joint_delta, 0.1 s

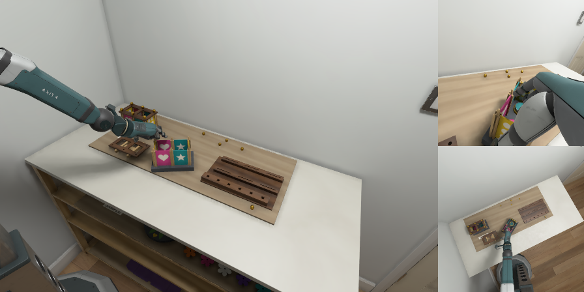R joints 95 31 111 -11 39, 41 -619 138, 35 -33 -87, -57 -82 8, 72, tips 15 -12 123, 15 106 124, 6 43 74. Torso joints 604. Base. Camera -688 -236 724, 53 -58 -62, -71 -70 4

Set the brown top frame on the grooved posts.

R476499493526429501t500500500i500500500m500500500
